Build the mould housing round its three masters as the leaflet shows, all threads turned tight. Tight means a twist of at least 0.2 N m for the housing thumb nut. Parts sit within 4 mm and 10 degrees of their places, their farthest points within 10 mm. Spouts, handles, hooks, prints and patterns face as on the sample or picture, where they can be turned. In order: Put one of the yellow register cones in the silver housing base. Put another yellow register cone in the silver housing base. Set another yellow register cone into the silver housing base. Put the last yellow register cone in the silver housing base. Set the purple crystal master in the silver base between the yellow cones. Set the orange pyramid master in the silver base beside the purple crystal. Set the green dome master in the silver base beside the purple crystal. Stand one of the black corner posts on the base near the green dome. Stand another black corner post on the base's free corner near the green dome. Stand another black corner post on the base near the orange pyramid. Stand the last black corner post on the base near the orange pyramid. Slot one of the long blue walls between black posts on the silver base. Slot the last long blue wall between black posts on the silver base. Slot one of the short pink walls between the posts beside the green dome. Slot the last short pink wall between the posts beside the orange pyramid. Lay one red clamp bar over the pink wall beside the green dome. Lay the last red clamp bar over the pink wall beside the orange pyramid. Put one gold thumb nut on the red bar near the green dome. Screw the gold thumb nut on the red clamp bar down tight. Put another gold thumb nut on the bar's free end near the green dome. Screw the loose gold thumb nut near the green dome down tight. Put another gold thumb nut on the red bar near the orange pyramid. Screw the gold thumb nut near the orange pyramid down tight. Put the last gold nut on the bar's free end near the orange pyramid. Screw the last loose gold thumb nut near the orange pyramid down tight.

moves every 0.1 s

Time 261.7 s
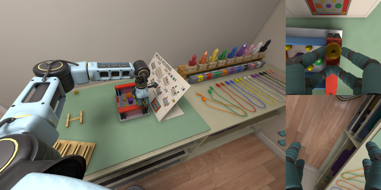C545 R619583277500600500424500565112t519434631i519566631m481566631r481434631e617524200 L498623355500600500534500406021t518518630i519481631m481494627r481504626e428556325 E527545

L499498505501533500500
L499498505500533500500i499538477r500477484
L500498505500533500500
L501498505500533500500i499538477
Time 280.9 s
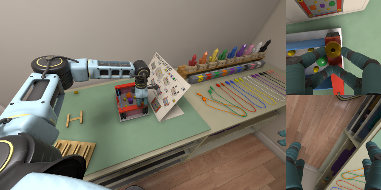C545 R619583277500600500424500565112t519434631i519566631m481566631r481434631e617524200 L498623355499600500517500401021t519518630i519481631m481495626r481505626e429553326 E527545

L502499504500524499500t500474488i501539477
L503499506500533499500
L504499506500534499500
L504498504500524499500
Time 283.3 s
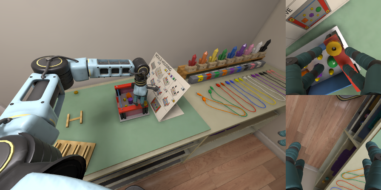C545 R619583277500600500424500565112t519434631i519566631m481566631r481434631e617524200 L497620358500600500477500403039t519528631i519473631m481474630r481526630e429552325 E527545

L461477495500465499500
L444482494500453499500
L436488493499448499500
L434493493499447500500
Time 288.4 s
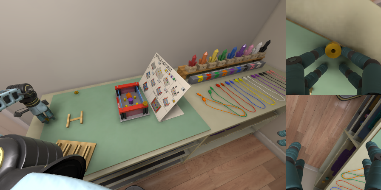C545 R619584277500600500424500565112t519434631i519566631m481566631r481434631e618524201 L359645345500600500429500570025t519520631i519479632m481482631r481518631e384562278 E527545

Lt500494498i500510497m500509497r500491497
Lt500490496i500517494m500513494r500487494
Li500517493m500513494r500487494
Lt500488496i500518493m500510496r500490496
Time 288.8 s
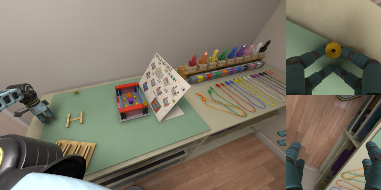C545 R619584277500600500424500565112t519434631i519566631m481566631r481434631e618524201 L359645345500600500429500570023t519519631i519480631m481493627r481507627e384562278 E527545

Lm500505498r500495498
hold
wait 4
L501498498
hold
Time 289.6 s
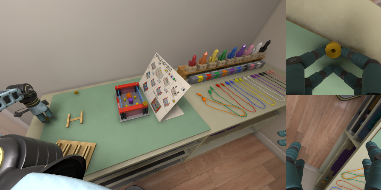C545 R619584277500600500424500565112t519434631i519566631m481566631r481434631e618524201 L359645345500600500429500570023t519519631i519480631m481494627r481506627e384562278 E527545

hold
L500499499
hold
L501497499
L504488499500498500500
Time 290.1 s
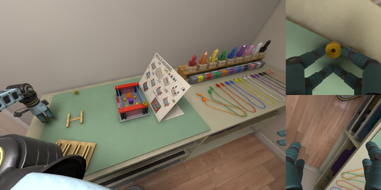C545 R619584277500600500424500565112t519434631i519566631m481566631r481434631e618524201 L359645345500600500428500570023t519519631i519480631m481494627r481506627e384562278 E527545

L508478499500496500500e497501489
L522469500500493500500e496501484
L536466501500490500500
L549468502500488500500
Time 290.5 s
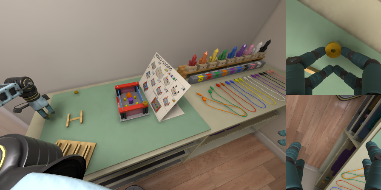C545 R619583277500600500424500565112t519434631i519566631m481566631r481434631e618524201 L368634345500600500422500563023t519519631i519480631m481494627r481506627e383561273 E527545

L555474502500487500500
L558479502500487500500e499499496
L560482503500488499500e500499501
L560484502500488499500e501499506
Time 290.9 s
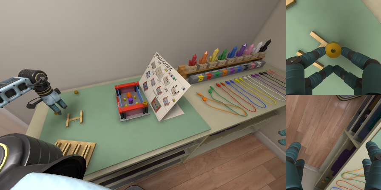C545 R619583277500600500424500565112t519434631i519566631m481566631r481434631e617524201 L385627347499600501414499551023t519519631i519480631m481494627r481506627e383560270 E527545

L561485502499487499500e502499511
L561487502499487499500
L561489503500487499500
L561490503500487499500
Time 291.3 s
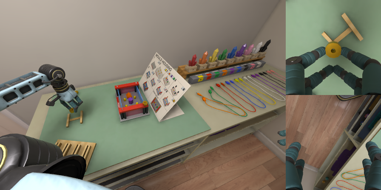C545 R619583277500600500424500565112t519434631i519566631m481566631r481434631e617524201 L409622348499600501406499535023t519519631i519480631m481494627r481506627e383560275 E527545

L562490502500487499500
L562491502500488499500
L562492502500488499500
L562493503500487499500
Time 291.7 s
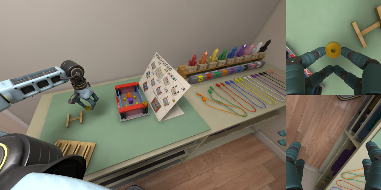C545 R619583277500600500424500565112t519434631i519566631m481566631r481434631e617524201 L428619349499600500403499522023t519519631i519480631m481494627r481506627e386557285 E527545

L561493503500487499500
L561494502500487499500
L561495502500488499500
L562497502500488499500e531490540
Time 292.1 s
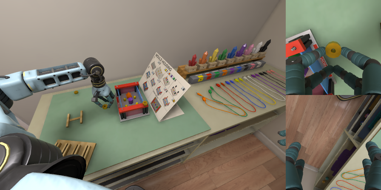C545 R619583277500600500424500565112t519434631i519566631m481566631r481434631e617524200 L453617351499600500400499505023t519519631i519480631m481494627r481506627e394555299 E527545

Re499497501 L560498502500488499500e534488539
L550501502500489499500
L537503501500492499500
L521503500500495499500
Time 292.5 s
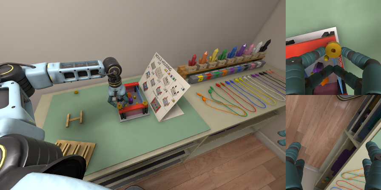C545 R619583277500600500424500565112t519434631i519566631m481566631r481434631e617524200 L469618352499600500400499492023t519519631i519480631m481494627r481506627e404551311 E527545

hold
Lt500492498i500513496m500500501r500500501
Lt500495499i500509497m500496502r500504502
hold
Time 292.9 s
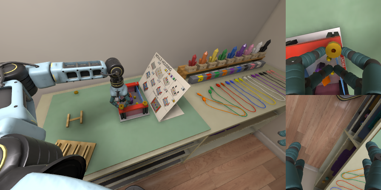C545 R619583277500600500424500565112t519434631i519566631m481566631r481434631e617524200 L471618352500600500400500491024t519520631i519480631m481492628r481508628e406551313 E527545

Li500509498
hold
L499500500
Li500510497
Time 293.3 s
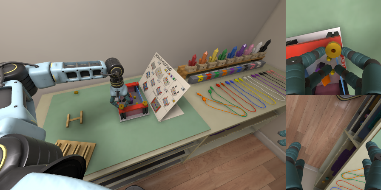C545 R619583277500600500424500565112t519434631i519566631m481566631r481434631e617524200 L471618352500600500400500491024t519520631i519480631m481490629r481510629e406551313 E527545

Lm500501500r500499500
Lt500493498i500511496
L499499499
Lm500501499r500499499
Li500511496
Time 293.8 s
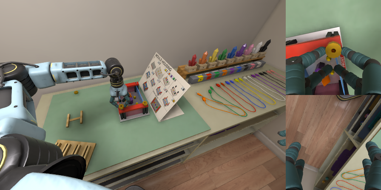C545 R619583277500600500424500565112t519434631i519566631m481566631r481434631e617524200 L470618352500600500400500491024t519520631i519480631m481491628r481509628e406551312 E527545

L500500499t500492498i500512496m500501499r500499499
L500502498m500501500r500499500
L500504498499500500500m500501500r500499500
L500504498i500513496
L500504498m500501500r500499500
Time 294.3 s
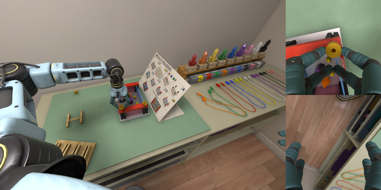C545 R619583277500600500424500565112t519434631i519566631m481566631r481434631e617524200 L471620352500600499400500491023t519520631i519480631m481492628r481508628e406552313 E527545

L500504499
L500504499
L500503499
L500502499
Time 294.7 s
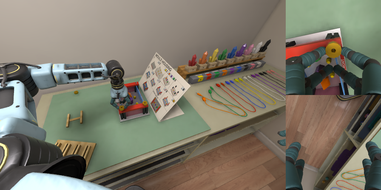C545 R619583277500600500424500565112t519434631i519566631m481566631r481434631e617524200 L471621352500600499400500491023t519519631i519480631m481492628r481508628e406552313 E527545

hold
Lt500491497i500514495m500502499r500498499
hold
Li500515495
Lm500502499r500498499
L502500499500513500500t500490497m500503499r500497499
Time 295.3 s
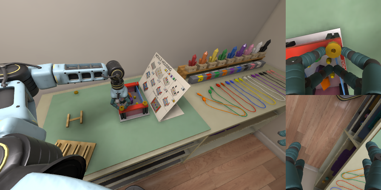C545 R619583277500600500424500565112t519434631i519566631m481566631r481434631e617524200 L471622352500600499400500492023t518519631i519480631m481493628r481507628e406552313 E527545

L506500498501537500500
L509501496501557500500
L510502494501568500500i500517494m500503498r500497498
L509502492501570500500t500489496i500518493m500505497r500495497e506499504
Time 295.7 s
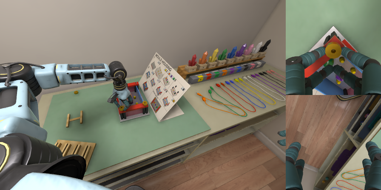C545 R619583277500600500424500565112t519434631i519566631m481566631r481434631e617524200 L474622351500600500417500556023t518519631i519480631m481493627r481506627e408552314 E527545

L508501490500571500500e504498503
L506501489500571500500e501498501
L503501487500571500500m500504498r500496498e501498500
L500501487500571500500
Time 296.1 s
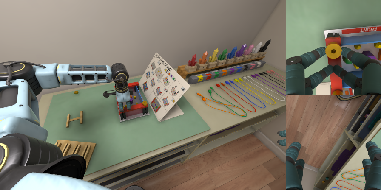C545 R619583277500600500424500565112t519434631i519566631m481566631r481434631e617524200 L476622347500600500490499600023t519519631i519481631m481494627r481506627e408552315 E527545

L498501487500571500500
L495501487500571500500
L492501488500571500500
L490501490499571500500
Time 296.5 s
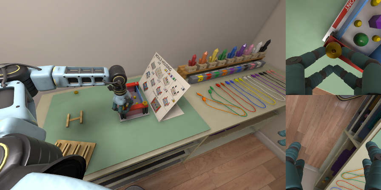C545 R619583277500600500424500565112t519434631i519566631m481566631r481434631e617524200 L475622343500600501570499571023t519519631i519481631m481494627r481506627e406552313 E527545

L489501492499571500500
L488501495499571500500e492500492
L487501498500571500500e493500493
L487501500500571500500e493499493
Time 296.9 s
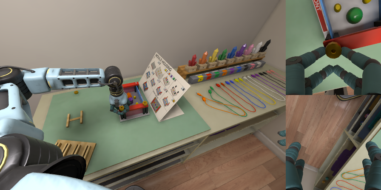C545 R619583277500600500424500565112t519434631i519566631m481566631r481434631e617524201 L471622342500600500600500491023t519519631i519481631m481494627r481506627e403553310 E527545

L487501503500571500500
L488500505500571501500
L490500507500571501500
L492500509500571501500
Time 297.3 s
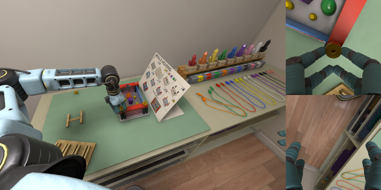C545 R619583277500600500424500565112t519434631i519566631m481566631r481434631e617524201 L467622344500600501557501418023t519519631i519481631m481494627r481506627e401553308 E527545

L494501511500571500500
L497501511500571500500
Re500500502 L500500511500571500500e506496506
L503500511500571501500
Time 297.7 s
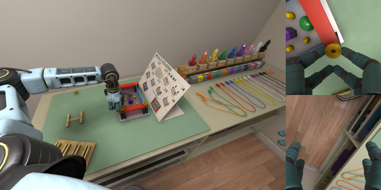C545 R619583277500600500424500565112t519434631i519566631m481566631r481434631e617524200 L467622348501600500473500404023t519519631i519480631m481494627r481506627e401553309 E527545

L505500510500571501500
L505500508500558501500
L503500504500535500500
hold
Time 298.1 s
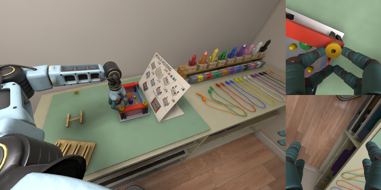C545 R619583277500600500424500565112t519434631i519566631m481566631r481434631e617524200 L468622351500600500422500437023t519519631i519480631m481494627r481506627e404552311 E527545

hold
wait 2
L499501499500499500500t500494498i500509497m500502499r500498499
L499500499501495500500t500499500i500499500m500499500r500499500
L497500496501476500500t500502500i500498500m500498500r500502500
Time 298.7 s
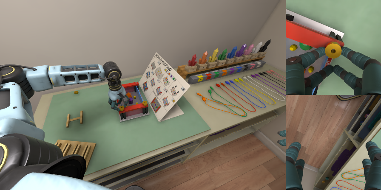C545 R619583277500600500424500565112t519434631i519566631m481566631r481434631e617524200 L468622351500600500423500437024t519520631i519479631m481493627r481507627e404552311 E527545

L495500493500456500500t500504500i500496500m500496500r500504500
L494500491500440500500t500504500r500504500
L495500489500435500500i500498500e496499494
L498499488501433500500t500500501i500501500m500491502r500509502
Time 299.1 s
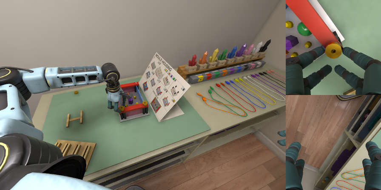C545 R619583277500600500424500565112t519434631i519566631m481566631r481434631e617524200 L466622348500600500475500403032t519524631i519476631m481489627r481510627e402553309 E527545

L500499488501432500500t500499500i500501500m500490503r500511503
L502499488500432499500m500490503r500510503
L505500489500432499500m500493502r500507502
L507500490500433499500t500501500r500504501
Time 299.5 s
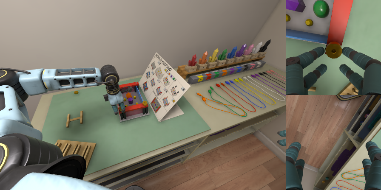C545 R619583277500600500424500565112t519434631i519566631m481566631r481434631e617524200 L467622344500600501546501411030t519523631i519477631m481480630r481520630e401553308 E527545

L508500491500433500500r500503501e505498504
L510499493500432500500e507497506
L511499496500432500500e507496507
L511499498501432499500e509499508
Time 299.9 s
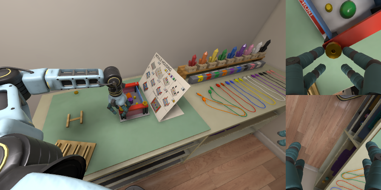C545 R619583277500600500424500565112t519434631i519566631m481566631r481434631e617524200 L471622342500600500599500485031t519524631i519477631m481477631r481523631e402553310 E527545

L511499501500432499500e509498508
L510500503500432499500e511499509
L509500505500432500500e511497509
L508500506500433500500
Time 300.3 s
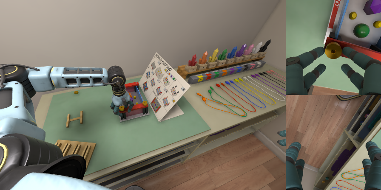C545 R619583277500600500424500565112t519434631i519566631m481566631r481434631e617524200 L474622343500600500578500563031t519524631i519477631m481477631r481523631e406552312 E527545

L506499508501433500500
L504499510501433500500
L502499511500432500500
L500500511500432499500
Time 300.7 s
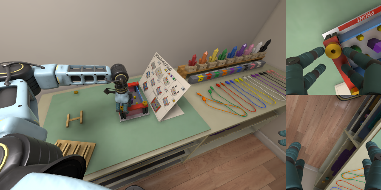C545 R619583277500600500424500565112t519434631i519566631m481566631r481434631e617524200 L476622346499600501516500599031t519524631i519477631m481477631r481523631e408552315 E527545

L497500510500432499500e503499502
L495499509501433499500e502498501
L492499508501433500500e499497499
L491500507500433500500
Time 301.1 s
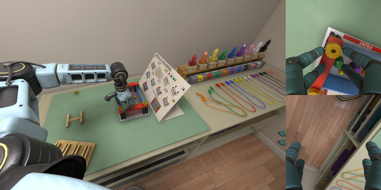C545 R619583277500600500424500565112t519434631i519566631m481566631r481434631e617524200 L475622350500600500437500578031t519524631i519477631m481477631r481523631e408552315 E527545

L489500505500432500500
L488499503500432500500
L488499500501436500500
L492500499501456500500
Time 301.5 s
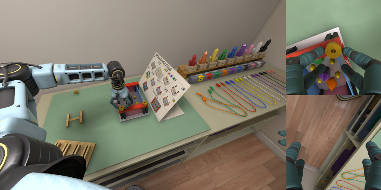C545 R619583277500600500424500565112t519434631i519566631m481566631r481434631e617524200 L471622352500600500400500506031t519524631i519477631m481477631r481523631e406552313 E527545

L496500499500478500500
hold
hold
hold
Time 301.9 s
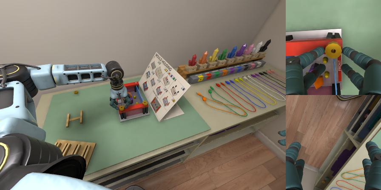C545 R619583277500600500424500565112t519434631i519566631m481566631r481434631e617524200 L470622352499600500403499477031t519524631i519477631m481477631r481523631e406552313 E527545

Lt500495500i500505500m500504500r500495500
L500499499501505499500
L504499499501524500500t500495500r500495500
L507499499500545500500t500499500i500504499r500497499e505497504
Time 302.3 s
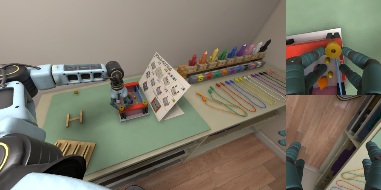C545 R619583277500600500424500565112t519434631i519566631m481566631r481434631e617524200 L471622352500600501400500493025t519520631i519479631m481481631r481519631e406552313 E527545

L510499497500560500500t500495498i500510497m500507498r500492497e508496506
L510499496500565500500t500491496i500516494m500513495r500487494
L509499493500567500500t500491496i500517494m500513495r500487495
L507499491501568500500t500489497i500518494m500510497r500490497
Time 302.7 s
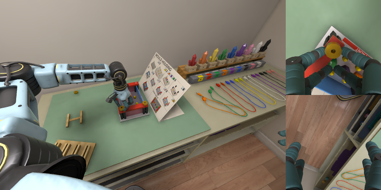C545 R619583277500600500424500565112t519434631i519566631m481566631r481434631e617524200 L474622350500600501425500567023t519519630i519480631m481492627r481507626e408552314 E527545

L506499490501568500500
L504499489500568500500m500503499r500497499e502498501
L501499488500568501500t500490497i500517494r500498499e500497500
L499499488500568501500t500492497i500514495m500500499r500501500
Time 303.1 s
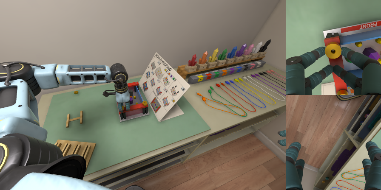C545 R619583277500600500424500565112t519434631i519566631m481566631r481434631e617524200 L476622347501600501500499600023t519519631i519480631m481493627r481506627e408552314 E527545

L497499488501567500500t500494498i500512496m500498501r500502501
L494499489500567500500i500511496m500497501r500503501
L492499491500568500500t500494498
L491499492500568501500
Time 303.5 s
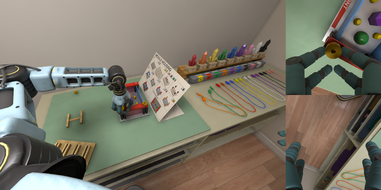C545 R619583277500600500424500565112t519434631i519566631m481566631r481434631e617524200 L474622343501600500574499567023t519519631i519480631m481490628r481509628e405553313 E527545

L490499494501568500500t500492498i500513496m500501500r500499500
Re500500501 L489499496501567500500t500491497i500515495m500503499r500497499e492498493
L488499499501567500500r500496499
L488499501501568501500r500498499
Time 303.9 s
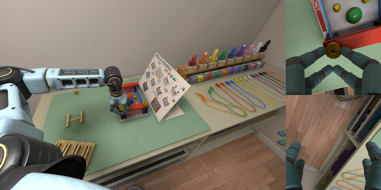C545 R619583277500600500424500565112t519434631i519566631m481566631r481434631e617524200 L471622342501600500600499490023t519519631i519480631m481492627r481507627e403553310 E527545

L489499503500568501500t500492498i500513496m500501500
L490499506500568501500t500493498i500512496m500499500r500501500
L491499507500567500500t500494498m500498501r500502501
L493499509501567500500i500511496r500502501
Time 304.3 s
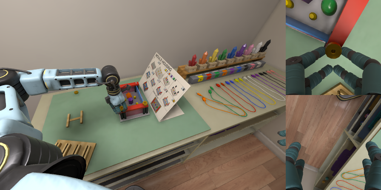C545 R619583277500600500424500565112t519434631i519566631m481566631r481434631e617524201 L468622343500600500568500426023t519519631i519480631m481491627r481507627e401553308 E527545

L495498510501568500500m500498501r500502501e501498500
L498499510501568500500e504496502
L500499510500568500500t500493498m500500499r500500499
L503498510500568500500t500492498i500512496m500502499r500499499
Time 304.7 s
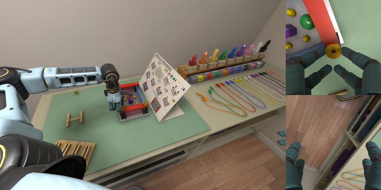C545 R619583277500600500424500565112t519434631i519566631m481566631r481434631e617524200 L467622347501600500480500402023t519520631i519480631m481490628r481509628e402553309 E527545

L505498509501568500500i500513496r500498499
L506498507501564500500t500490497i500515495m500503499r500497499
L505498504501544500500
L503499501500522500500t500491497i500514495m500501500r500499500
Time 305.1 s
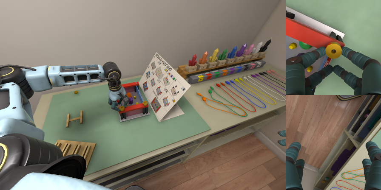C545 R619583277500600500424500565112t519434631i519566631m481566631r481434631e617524200 L468622350501600500423501436023t519520631i519481631m481492627r481507627e404552310 E527545

Lt500492498i500512496m500499501r500501501
Lt500495499i500508498m500495502r500505502
Lt500496499i500506498m500494502r500506502
Lt500497499i500505498m500497501r500503501
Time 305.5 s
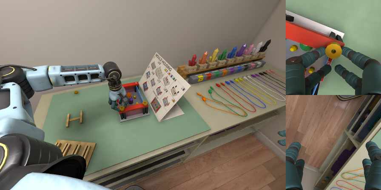C545 R619583277500600500424500565112t519434631i519566631m481566631r481434631e617524200 L468622350501600500421501438024t519520631i519480631m481488629r481511629e404553311 E527545

L500498498500499500500t500499499i500502499m500501499r500499499
L499498498500495500500t500501500i500499500m500503499r500497499
L497498496500476500500t500503500i500497500m500500499r500500499
L495499493500456500500t500504500i500496500m500497500r500503500
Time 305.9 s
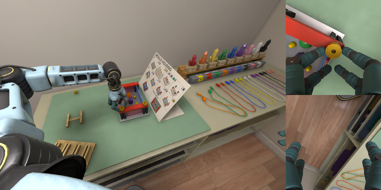C545 R619583277500600500424500565112t519434631i519566631m481566631r481434631e617524200 L468622350500600500432500426029t519522631i519478631m481489628r481510628e403553310 E527545

L495499490500440500500e496498495
L496499489500435500500t500501500i500499500m500493501r500508501
L498499489500433500500m500492502r500509502
L499500488500433500500t500499500m500492502r500508502
